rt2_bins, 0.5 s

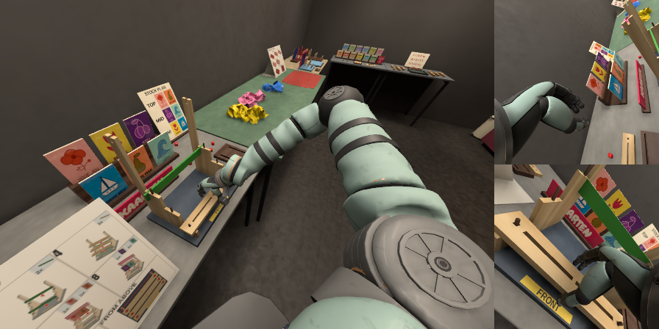R 480 -156 71, 1 0 -100, 84 54 1, 59, tips 12 3 104, 20 74 106, 5 74 105. L 451 324 359, 26 -5 -96, -93 25 -26, 18, tips 13 -24 105, 20 -54 105, 6 -54 105. Base. Head -33 38. Camera 127 -46 580, 59 -43 -69, -54 -84 7

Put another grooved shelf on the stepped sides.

0 129 123 181 138 128 116 68 128 128 128 128 128 128 128 128 128 128 128 128 128 128 128 199 128 128 128 128 128 128 128 128 128 128 128 128 128 128
